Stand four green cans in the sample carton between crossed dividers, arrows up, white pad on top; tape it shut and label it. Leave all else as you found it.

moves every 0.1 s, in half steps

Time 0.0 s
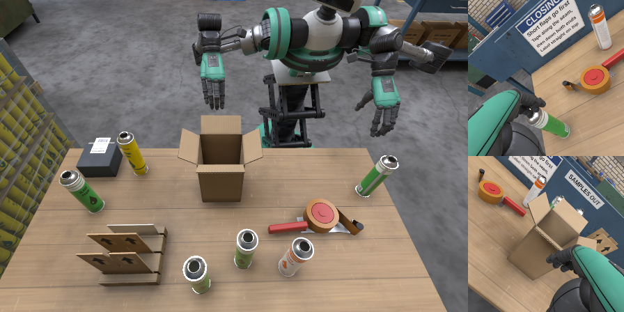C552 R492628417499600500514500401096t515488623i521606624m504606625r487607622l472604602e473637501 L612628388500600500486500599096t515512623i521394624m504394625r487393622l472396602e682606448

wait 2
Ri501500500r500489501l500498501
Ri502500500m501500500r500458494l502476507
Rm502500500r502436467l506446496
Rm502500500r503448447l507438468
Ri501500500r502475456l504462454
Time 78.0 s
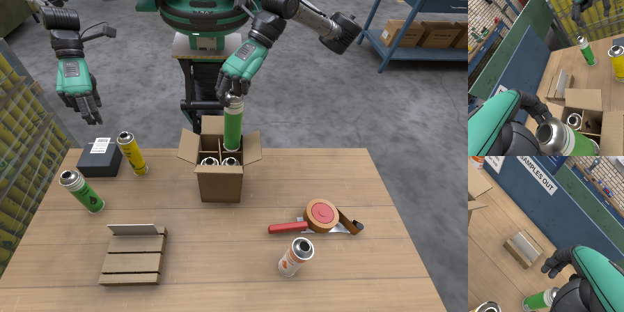C552 R411610373497600498526498404057t515511624i523583626m507582625r490540566l479539560e352571463 L505596372499600500574500567047t515485624i524423626m507423625r490457556l478458551e585582433

hold
hold
hold
L500520500
L500542500
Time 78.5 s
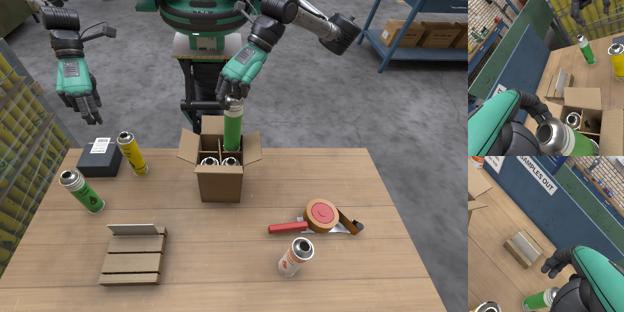C552 R411610373498600498526498404057t515511624i523583626m507582625r490540566l479539560e352571463 L505599372499600500574500567047t515485624i524423626m507423625r490457556l478458551e586582434

L500568500502500499500
L500580500
L500590500
L500588500
L502588499
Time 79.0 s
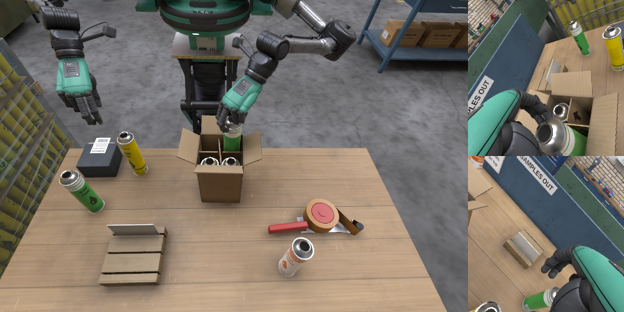C552 R411610373497600498526498404057t515511624i523583626m507582625r490540566l479539560e352571463 L505620372500600501574500567047t515485624i524423626m507423625r490457556l478458551e587589439

L502586499
L500568500
L498544501
L500526500
L500520500t501488499i500506499m499506499
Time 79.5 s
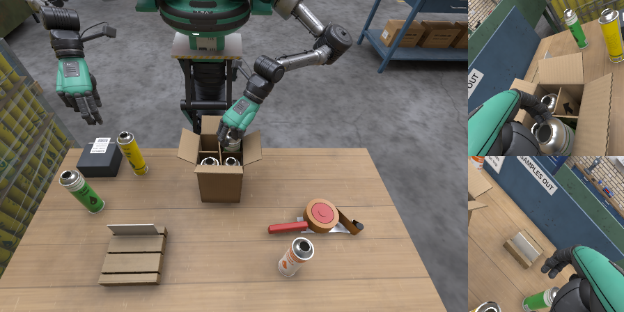C552 R411610373497600498526498404057t515511624i523583626m507582625r490540566l479539560e352571463 L505634372499600501574500567047t515485624i524423626m507423625r490457556l478458551e587594442

L503512501t500496500i500502500m500502500
L501502504t500501500i500499500m500499500
Lt500501500i500498500
L501498502t500501500i500498500m500498500
Lt500502500i500497500m500498500
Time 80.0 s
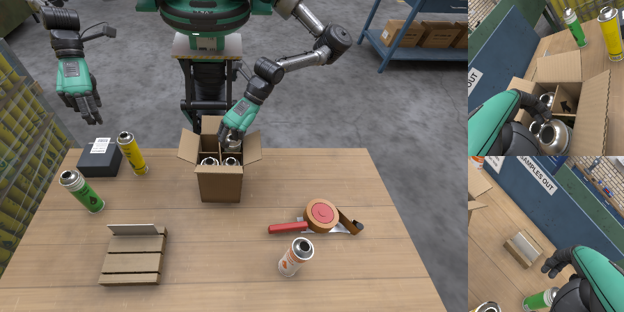C552 R411610373497600498526498404057t515511624i523583626m507582625r490540566l479539560e352571463 L505635372499600501574500567051t515487625i524421626m506421626r490457556l478458551e587595442

Lt500503500i500496500m500495500r500500501l500500501
Lm500496500r500502504l500501504
Lt500501500r500501503l500501503
Lr500502506l501502505
Lr500500504l500500503
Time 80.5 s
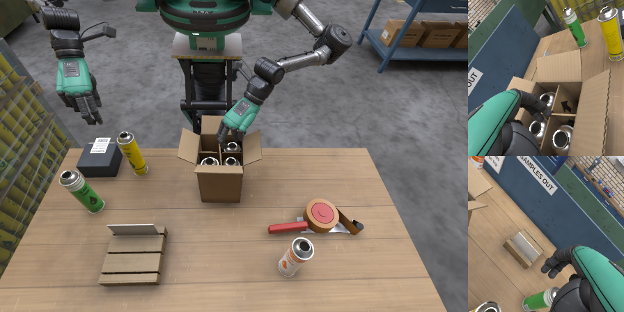C552 R411610373497600498526498404057t515511624i523583626m507582625r490540566l479539560e352571463 L505635372499600501574500567057t515489625i524417626m507417625r490459561l478460555e587595442

Lr500500504l500500503
R497502499t500497500i500503500m500503500 L500494500r500500502l500500502
R486510486t500495500i500505500m500506500 L500472500r500500502
R472522469500498500500t500495500 L500448500
R458536453502496499500 L500436500r500500502l501500501
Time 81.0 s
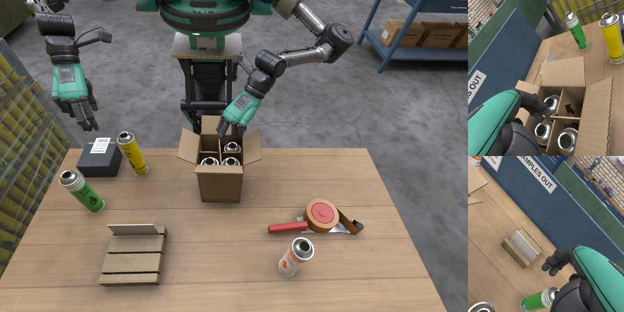C552 R407613369498600498527499404066t515506624i523587626m507588625r490540566l479539560e353572462 L505628372499600501574500567057t515489625i524417626m507417625r490459565l478460558e587593442

R446544443502496499500 L497436499r500501501
R442548438501496497500 L497460499r500501501
R442548438499494498500 L500484500l500501501
R442548438
R445544439500496500500
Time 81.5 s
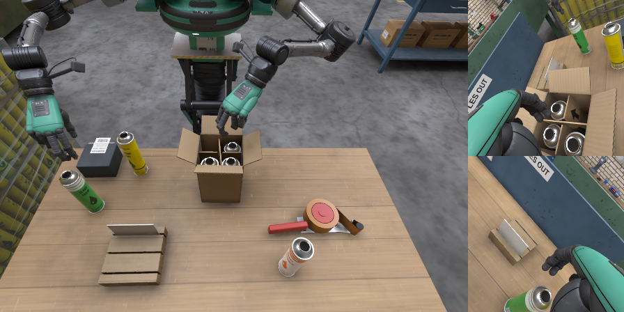C552 R393625353499600499531500405067t515506624i523588626m507588625r490540566l479539560e356580456 L505621372499600501574500567057t515489625i524417626m507417625r490460566l478461560e587591440

R452538447502496499500
R461532456
R470524470498498501500
R480516479 L500498500
R487508488
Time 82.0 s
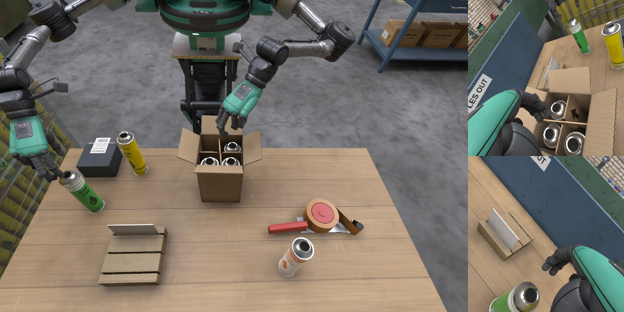C552 R385632344500600500534500406067t515506624i523588626m507588625r490540566l479539560e361586449 L505621372499600501574500567057t515489625i524417626m507417625r490460566l478461560e587591440

R493502492500500500500
hold
hold
R500500500
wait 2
R502522499
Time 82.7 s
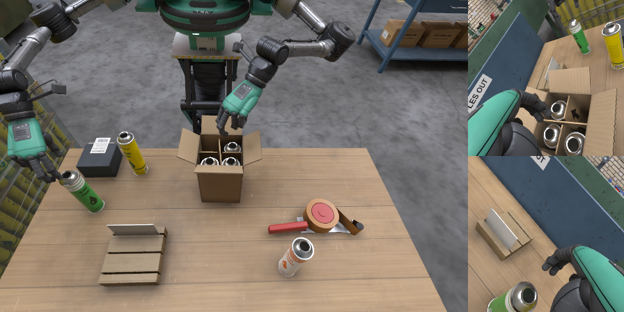C552 R384633343500600500534500406067t515506624i523588626m507588625r490540566l479539560e362586448 L505621372499600501574500567057t515489625i524417626m507417625r490460566l478461560e587591440

R503546501
R503554501
R501546502
R500540500
R500538500t500503500i500499500m500497500
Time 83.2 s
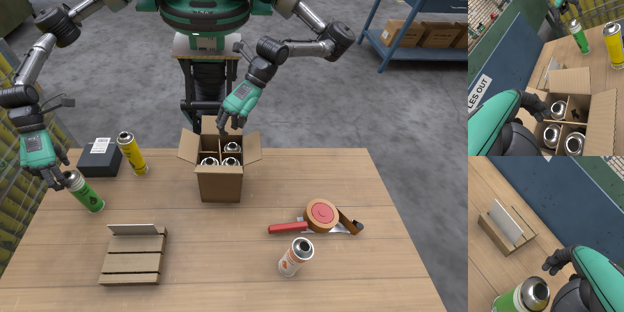C552 R385644343500600500534500406067t515506624i523588626m507588625r490540566l479539560e363590448 L505621372499600501574500567057t515489625i524417626m507417625r490460566l478461560e587591440

R500526500t500506500i500497500m500495500
R500514500m500495500
Rt500505500i500497500m500495500
Rt500504500i500497500m500495500
Rt500504500i500497500m500495500
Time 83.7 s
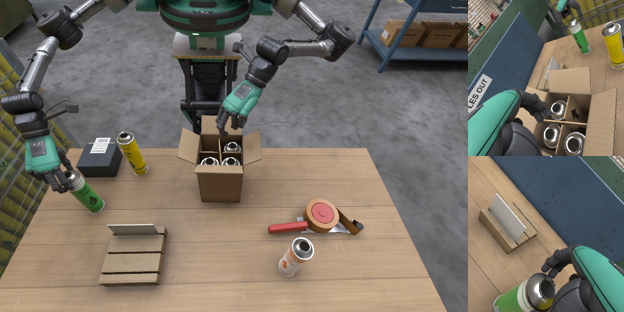C552 R385648343500600500534500406055t515513624i523584626m506581625r490540566l479539560e364591447 L505621372499600501574500567057t515489625i524417626m507417625r490460566l478461560e587591440

Rt500504500i501496500m500495500
Rt500504500i501496500m500495500
Rt500499500i500496500m500500499
Ri500495500m500501500
Ri500494500
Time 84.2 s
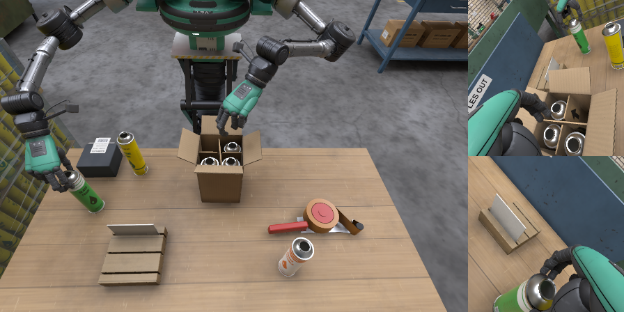C552 R385648343500600500534500406051t515513625i524578626m506579625r490540566l479539560e364591447 L505621372499600501574500567057t515489625i524417626m507417625r490460566l478461560e587591440

Rt500502500i500499500m500499500
Rt500508499i499498499m500496499r500500499l500500499
Rt501514499i499496499m500494499r500500497l501500497
Rt501516498i499493499m500493499
Rt501514498r500500497l501501497
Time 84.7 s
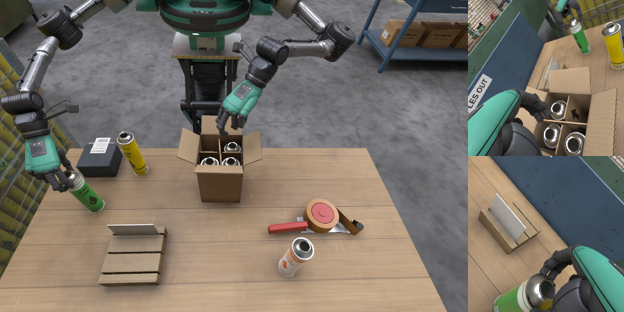C552 R385648343500600500534500406047t515515624i524578625m506578625r490540564l479539557e364591447 L505621372499600501574500567057t515489625i524417626m507417625r490460566l478461560e587591440

R501488502t501515498i499491499m500492498r500500497l501500497 L515486501
R500470500l500500498 L542464500e527472516
R504446501r500500497l500500498 L561448500
R513426502500498500500 L560450502
R528414507500494500500r500501497l500501498 L546462503
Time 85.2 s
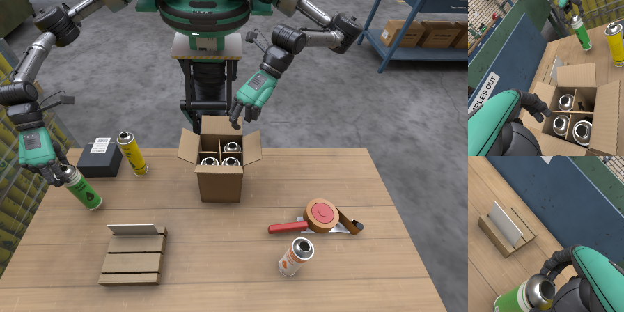C552 R386638343500600500534500406047t515515624i524577626m507577625r490540560l479540554e362589448 L515613372499600501574500568057t515489625i524417626m506417625r490460566l478461560e592585444

R544410512500490500500e489470500 L530474502
R558408515500490500500 L521482499
R563408516500488500500r500501498l500501498 L513490500
R565408517499488498500 L506494500
R565408515501488497500
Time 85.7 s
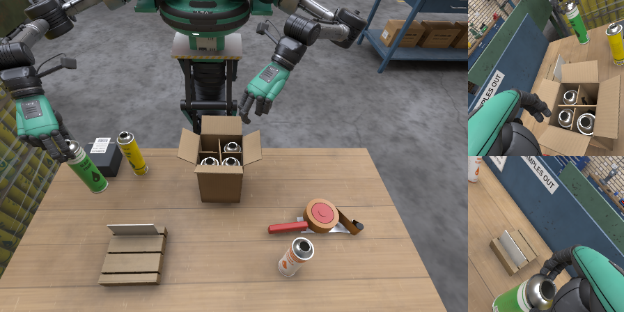C552 R399616347500600499542500409047t515515624i524577626m507577625r490541557l478541551e361583446 L520609372499600501574500567057t515489625i524417626m506417625r490460566l478461560e595583446

R565408517502488499500r500502499l500501500
R567410517502488499500 L500500500
R565410517500488500500
R565410515500488500500
R565408515500488500500
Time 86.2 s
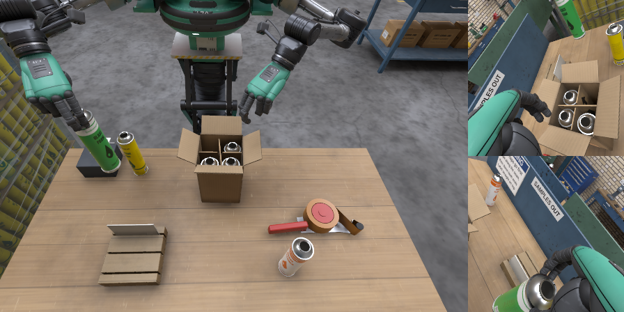C552 R416593352500600500551500414047t515515624i524577626m507577625r490543556l478542551e365579438 L520609372499600501574500567057t515489625i524417626m506417625r490460566l478461560e594583446

R565410517500488500500
R571414520500488500500e529470456
R577422520502486499500
R586434523502486499500
R596452525500486500500
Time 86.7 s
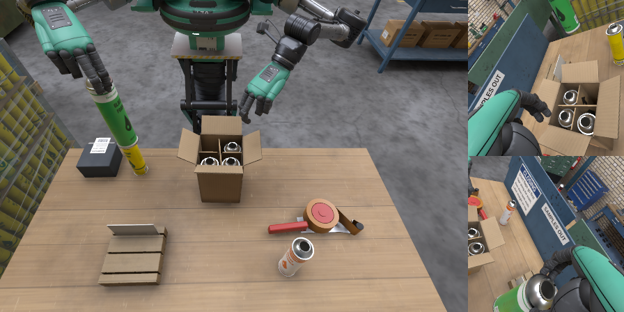C552 R434573357500600500561501421047t515515624i524577626m507577625r490543556l478542551e374572427 L520609372500600501574500567057t515489625i524417626m506417625r490460566l478461560e594583446

R603472527499486498500
R606490528499486498500
R606508528500488500500
R606518528500488500500
R606524528499488498500
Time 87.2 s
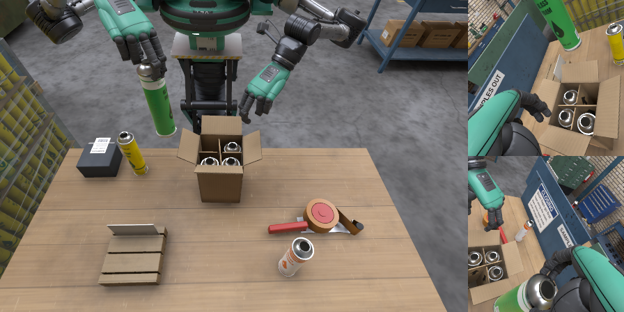C552 R461571364499600500569500428047t515515624i524577626m507577625r490543556l478542551e386572417 L520609372500600501574500567057t515489625i524417626m506417625r490460566l478461560e594583446

R606526528501488497500
R597524527500490500500e550500474
R582520522500492500500
R561514517499494498500
R543510514499494498500
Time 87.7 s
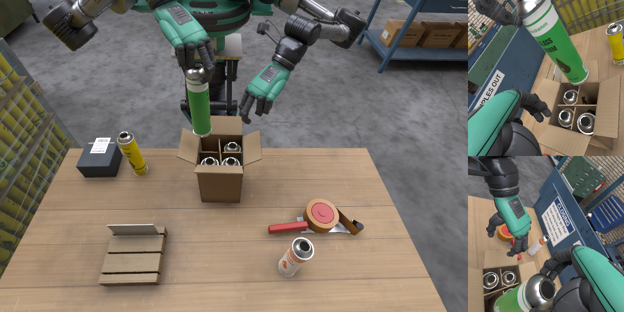C552 R483577371500600500575500434047t515515624i524577626m507577625r490543556l478542551e397573412 L520609372499600501574500567057t515489625i524417626m506417625r490460566l478461560e594583446

R529506509
R517504505500498500500
hold
R503500501
hold
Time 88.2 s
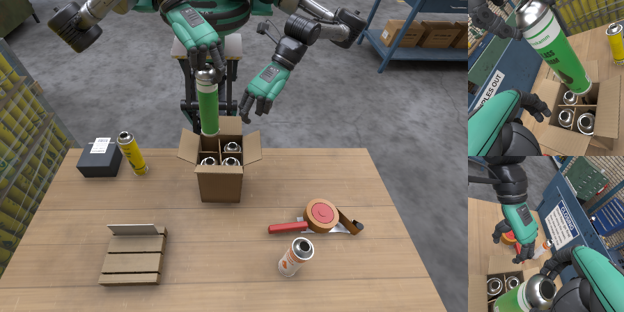C552 R487578372500600500576500435047t515515624i524577626m507577625r490543556l478542551e400573411 L520609372499600501574500567057t515489625i524417626m506417625r490460566l478461560e594583446

hold
hold
R493512498
R490528495502500499500
R490544495
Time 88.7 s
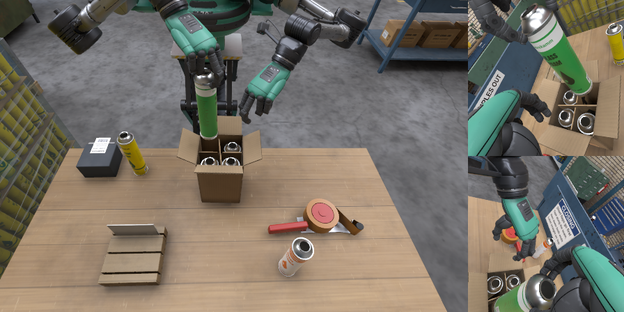C552 R486581371500600501576500435047t515515624i524577626m507577625r490543556l478542551e399575412 L520609372499600501574500567057t515489625i524417626m506417625r490460566l478461560e595583446

R496550499
R500544500
R501530502
R501518502
R499516504
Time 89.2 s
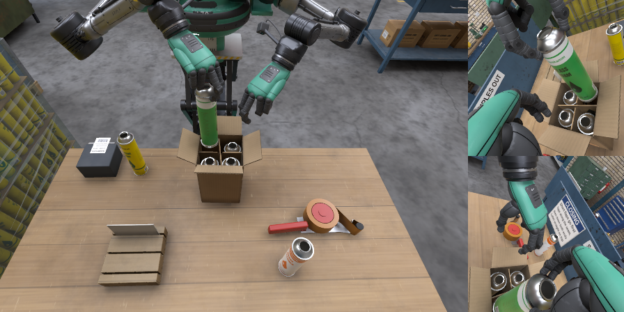C552 R486590371500600501576500435047t515515624i524577626m507577625r490543556l478542551e397580414 L520609372499600501574500567057t515489625i524417626m506417625r490460566l478461560e595583446

R499516503
R501518502
R501520502t500515498i500492499
R501518502
R500512500
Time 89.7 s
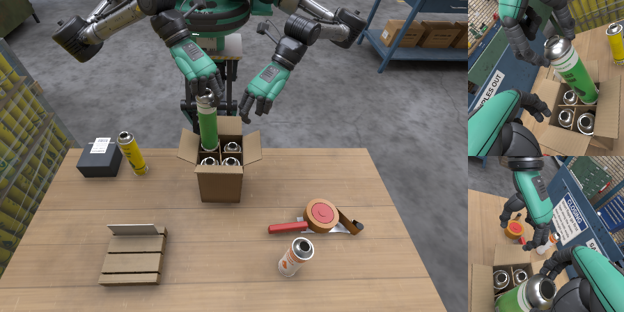C552 R486595372500600501576501435047t515515624i524577626m507577625r490543556l478542551e396582415 L520609372499600501574500567057t515489625i524417626m506417625r490460566l478461560e595583446

hold
hold
hold
R498518501
R498542501
R501568502
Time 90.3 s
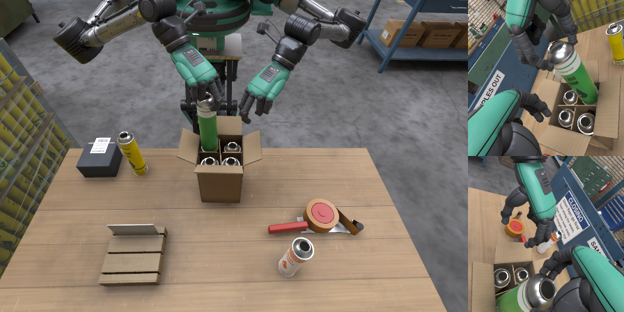C552 R486599372500600501576501435047t515515624i524577626m507577625r490543556l478542551e395585416 L520609372499600501574500567057t515489625i524417626m506417625r490460566l478461560e595583446

R501582502
R500590500e486532522
R500590500
R500588500
R501586502
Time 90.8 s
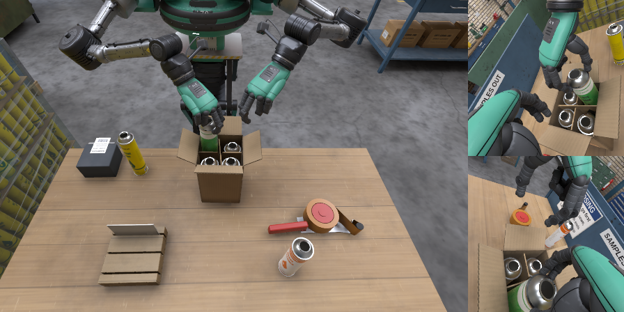C552 R486621371500600501576501436047t515515624i524577626m507577625r490543556l478542551e393593421 L520609372499600501574500567057t515489625i524417626m506417625r490460566l478461560e595582446

R498566501
R498544501
R500528500
R501522502t501511498i499494499m499494499
R499510503t500504500i500498500m500498500
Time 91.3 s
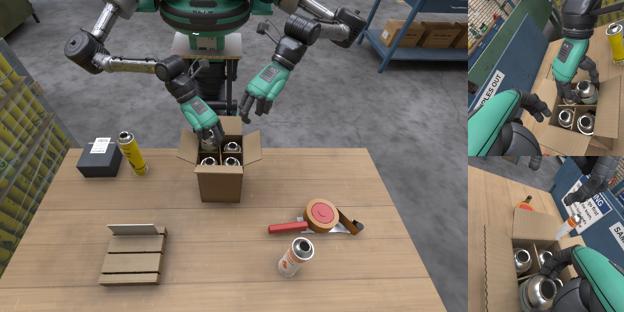C552 R486633371500600501576501435047t515515624i524577626m507577625r490543556l478542551e392598424 L520609372499600501574500567057t515489625i524417626m506417625r490460566l478461560e595583446

R495502504t500499500i500501500m500501500
Rt500499500i500502500
Rt500499500i500502500m500502500
Rt500498500i500502500m500502500
Rt500496500i500505500m500504500r500500501l500500501
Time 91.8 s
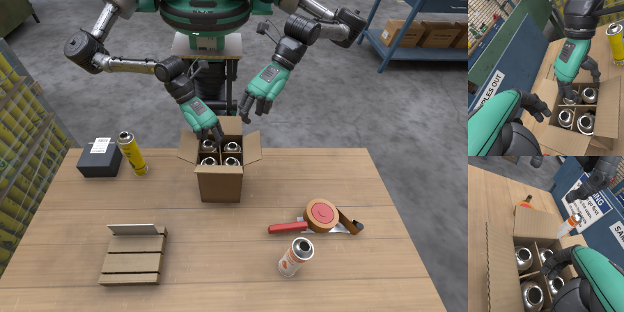C552 R485634372500600501576500435052t515513624i525579626m507580625r490543556l478542551e391598424 L520609372499600501574500567057t515489625i524417626m506417625r490460566l478461560e595583446

Rt500497500i500504500r500498504l501498503
Rt500499500r500499503l501497504
Ri499500500r500498506l500499504
Rl500499502
Rr500500504l500500502
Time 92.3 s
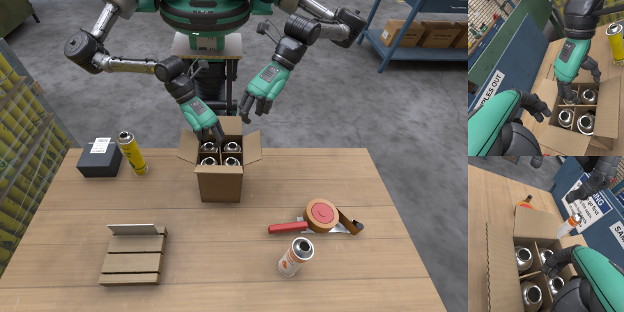C552 R485633372500600501576501435057t515510624i524583626m507583625r490541562l478540556e392598424 L520609372499600501574500567057t515489625i524417626m506417625r490460566l478461560e595583446

Rr500500502
Rr500500502l500500502
R500496500
R500480500r500500502l500500502
R500462500t500503500i500498500m500497500l501500502
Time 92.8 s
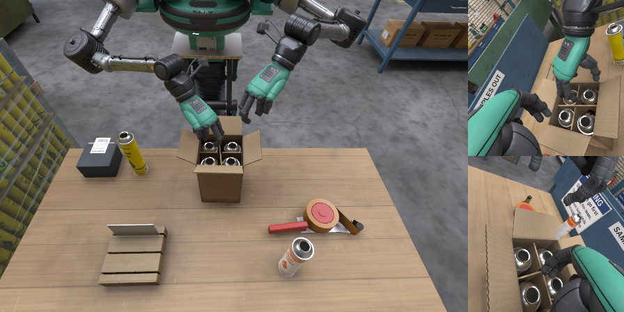C552 R485631372500600501576501435057t515511624i524583626m507583625r490541565l478539558e392598424 L520609372499600501574500567057t515489625i524417626m506417625r490460566l478461560e595583446

R495442493498502501500t500508500i500492500m500492500
R486434484498506501500t500512500i500488500m500488500
R461448461500516500500t500511500i500488500m500488500
R436472440500524500500t500509500i500494500m500495500
R423488427497528499500t500503500i500496500m500496500
